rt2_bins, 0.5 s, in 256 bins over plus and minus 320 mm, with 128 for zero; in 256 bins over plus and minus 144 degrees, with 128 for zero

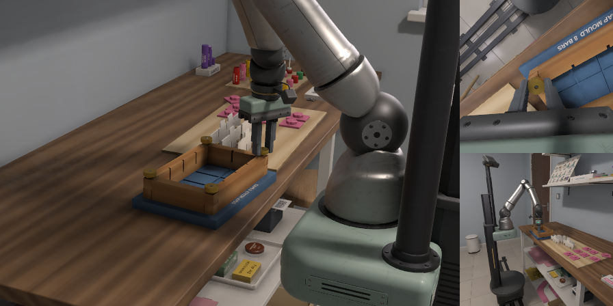R 320 -231 83, 0 0 -100, 53 85 0, 24. Base. Camera -169 1185 639, 35 -87 -36, -92 -38 4

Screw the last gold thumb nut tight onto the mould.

0 128 128 128 128 128 96 214 128 128 128
